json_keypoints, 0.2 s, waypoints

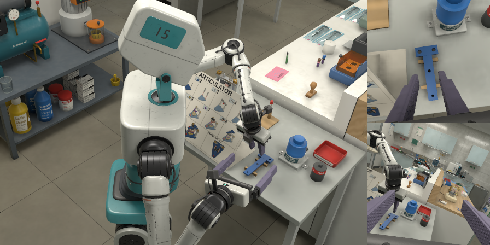R 340 -254 1247, 59 80 -7, 79 -56 23, 128. L 453 115 965, 28 28 -92, 71 -70 0, 38. Base. Camera 67 -1227 2218, 5 77 -64, 100 -2 5
{"right": {"points": [269.6, -350.2, 1255.7, 281.7, -212.1, 1230.4, 399.2, -295.4, 1264.0]}, "left": {"points": [418.6, 81.2, 1075.2, 473.2, 94.8, 965.3, 431.9, 135.8, 965.3]}, "base": [0.0, 0.0, 0.000]}

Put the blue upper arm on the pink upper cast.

{"right": {"points": [269.6, -350.1, 1255.2, 281.7, -212.0, 1230.0, 399.3, -295.3, 1263.6]}, "left": {"points": [418.0, 80.2, 1032.3, 472.6, 93.5, 922.4, 431.3, 134.6, 922.2]}, "base": [-0.3, 0.0, 0.000]}
